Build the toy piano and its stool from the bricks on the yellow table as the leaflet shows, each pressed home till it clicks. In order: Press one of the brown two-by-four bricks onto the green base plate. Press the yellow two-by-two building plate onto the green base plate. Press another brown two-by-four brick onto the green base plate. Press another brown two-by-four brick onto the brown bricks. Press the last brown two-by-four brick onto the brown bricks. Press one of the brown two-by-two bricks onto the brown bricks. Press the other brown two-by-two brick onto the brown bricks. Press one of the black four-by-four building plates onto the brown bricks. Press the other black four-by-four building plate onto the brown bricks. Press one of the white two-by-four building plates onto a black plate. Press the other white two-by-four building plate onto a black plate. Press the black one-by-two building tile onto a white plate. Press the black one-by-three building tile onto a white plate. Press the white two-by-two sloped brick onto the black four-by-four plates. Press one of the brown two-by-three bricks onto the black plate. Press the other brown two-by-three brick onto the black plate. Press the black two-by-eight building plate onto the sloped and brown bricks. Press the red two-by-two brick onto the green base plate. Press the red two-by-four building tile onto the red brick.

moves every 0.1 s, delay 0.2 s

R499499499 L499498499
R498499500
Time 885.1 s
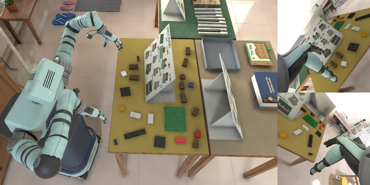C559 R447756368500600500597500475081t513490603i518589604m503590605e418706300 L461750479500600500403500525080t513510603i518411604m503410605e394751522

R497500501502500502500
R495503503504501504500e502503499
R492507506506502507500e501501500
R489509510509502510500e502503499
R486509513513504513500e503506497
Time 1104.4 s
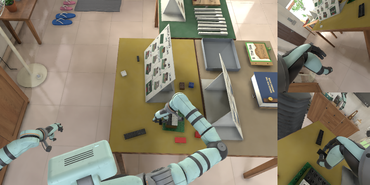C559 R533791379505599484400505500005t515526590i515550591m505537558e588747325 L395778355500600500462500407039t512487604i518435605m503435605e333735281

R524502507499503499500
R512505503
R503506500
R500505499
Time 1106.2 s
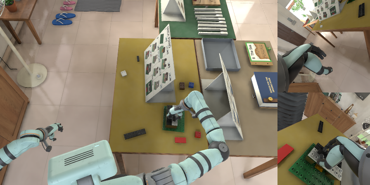C559 R550795385504598482401506508005t515526590i515550591m505537558e588746324 L395778355500600500462500407039t512487604i518435605m503435605e333735281

R500502499
R500501499
R500501499
R500501499
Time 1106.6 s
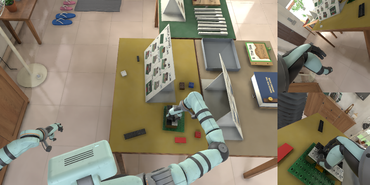C559 R550797385504598482401506508005t515526590i515551591m505537558e588747323 L395778355500600500462500407039t512487604i518435605m503435605e333735281

R500501499
hold
hold
Rt499501501i500497499
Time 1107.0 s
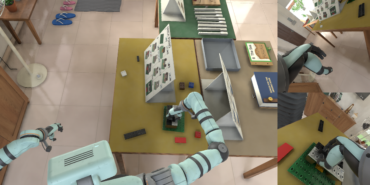C559 R550797385504598482401506508005t516526589i515551591m505537558e588748323 L395778355500600500462500407039t512487604i518435605m503435605e333735281

hold
hold
hold
R501499499
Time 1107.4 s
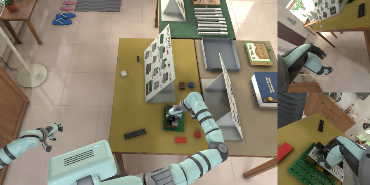C559 R550797385504598482401506508005t515526590i515550591m505537558e588748323 L395778355500600500462500407039t512487604i518435605m503435605e333735281

hold
R502499498500501500500
hold
R501499499
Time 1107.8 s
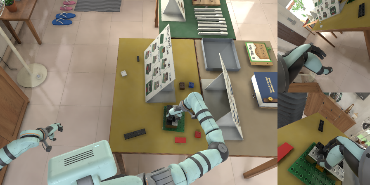C559 R550798385504598482401506508005t515525591i515550591m505537558e588748323 L395778355500600500462500407039t512487604i518435605m503435605e333735281

hold
hold
R500500499
R499501499
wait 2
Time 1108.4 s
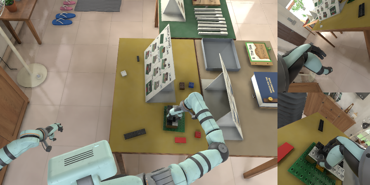C559 R550798385504598482401506509006t515525591i515550591m505537558e588748323 L395778355500600500462500407039t512487604i518435605m503435605e333735281

hold
R499499499t500501500i500499500
R499498499t500501500i500499500
Rt500499500i500501500
R500498499t500498500i500502500
R500495498503500500500t500497500i500503500
R500492498505500499500t500496500i500503500
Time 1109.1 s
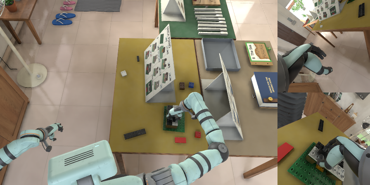C559 R550798385504598482401506509006t515524591i515550591m505537558e588748323 L395778355500600500462500407039t512487604i518435605m503435605e333735281

R499492499505501499500t499498500i499504500m500500501
R499493499505501500500t500504499i500497500m500500505
R500494499
Rt500505500
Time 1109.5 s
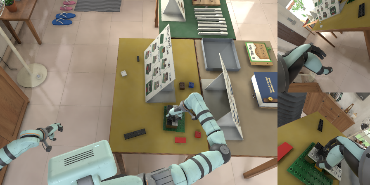C559 R550796385505599488401506510012t514521591i515554591m505537558e590746321 L395778355500600500462500407039t512487604i518435605m503435605e333735281

R499500499t500504500i500495500
R499502499t500503500i500495500
R500502499
R500501499t500502500i500495500
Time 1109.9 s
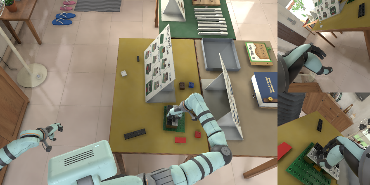C559 R550795385505599490401506510004t514526591i515550591m505536562e590746320 L395778355500600500462500407039t512487604i518435605m503435605e333735281

R500503499t500503500i500496500
R500504499t500504500
R500505499t500504500i500498500
R500505499t500504500
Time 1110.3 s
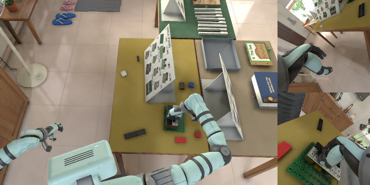C559 R550796385505599490401506510000t515529590i516545592m505536562e590747320 L395778355500600500462500407039t512487604i518435605m503435605e333735281

hold
R501505498t500503501
Rt500503501
hold
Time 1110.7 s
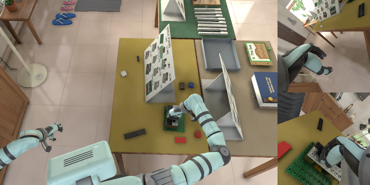C559 R550797385505599491401506511000t514533590i516542590m505536562e590748320 L395778355500600500462500407039t512487604i518435605m503435605e333735281

Rt500503501
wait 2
R500503499
R500501499t500503501
R500499499t501502499i501498499
R500497499t501505497i501494497m500500499
R500494498t501502498i501497498
R500491498t500497499i499505499
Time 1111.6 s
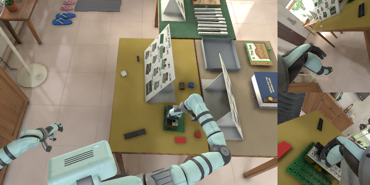C559 R550797385505599490401506510000t514534590i516543591m505537562e590747320 L395778355500600500462500407039t512487604i518435605m503435605e333735281

Rt500493501i499510501m500500501
Rt500493501
R500498499i499506501
hold
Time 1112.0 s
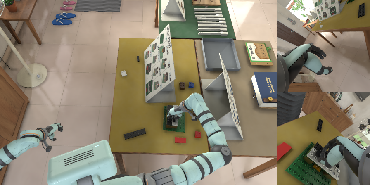C559 R550795385505599490401506510000t514530590i516549591m505536562e590746320 L395778355500600500462500407039t512487604i518435605m503435605e333735281

R500498499 L500498499
R500492499501500500500e499496500 L500492498e501492500
R500483499e498487500 L500483498501500500500e502482498
R500477498e497481500 L500477498e503476497
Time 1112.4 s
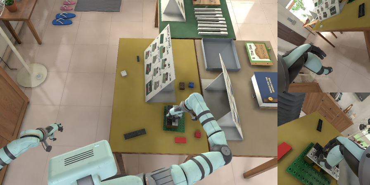C559 R550795385505599490401506510005t514527591i515552592m505537563e590746320 L395778355500600500462500407039t512487604i518435605m503435605e333735281

R500478497e496480501 L500478498e503477498
R499483498e496484502 L499484499e503482500
R499491500e497492502 L499492500499500500500e502490501
R499498501 L499499501e501497502
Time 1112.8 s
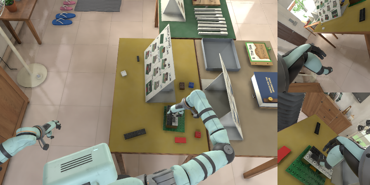C559 R550785385505599491401506510006t514526591i515552592m505537563e590738319 L395768354500600501462501407039t512487604i518435605m503435605e334725280

hold
R500498499500500500500
hold
hold
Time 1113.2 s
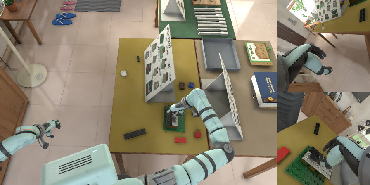C559 R550785386505599491401506510006t514526591i515552592m505537563e589736320 L395768355500600500462500407039t512487604i518435605m503435605e334722280

B500503498
B501510493
R498498499 B504519487
B506529480
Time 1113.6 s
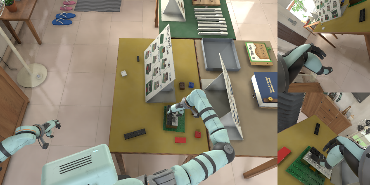C559 R550784385504599491401505511006t514526591i515552592m505537563e589736319 L395767355500600500462500408039t512487604i518435605m503435605e334722280

B507538473
B508546467
B510553463
B512558459
